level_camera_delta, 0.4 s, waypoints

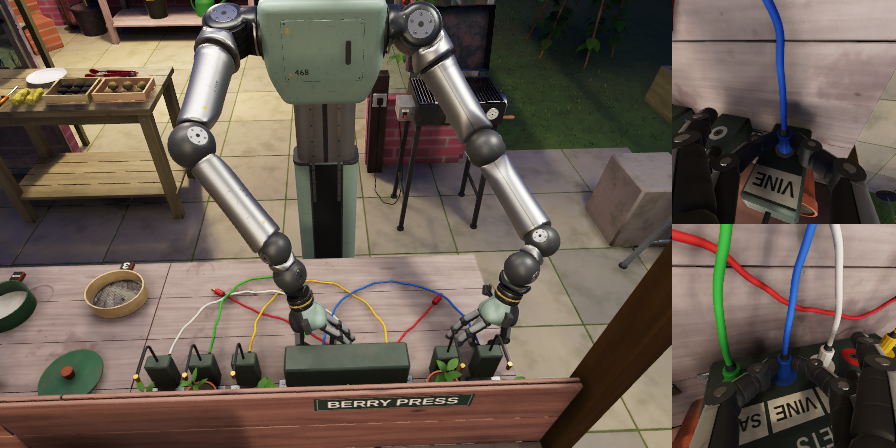R -41 984 577, 30 90 -31, 95 -26 15, 9, tips 0 -13 144, 23 78 146, 0 13 146, -23 77 145. L 359 984 588, -27 91 -32, 96 26 -8, 9, tips 0 15 144, 23 -78 145, 0 -12 146, -23 -78 145. Base. Camera 1037, 0 69 73, 100 1 0

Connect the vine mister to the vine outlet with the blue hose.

R500500501500500500491t500523488i500500500m500465479r500500500 L500500501500499500491t500490496i500502501m500517492r500503501 B499500500
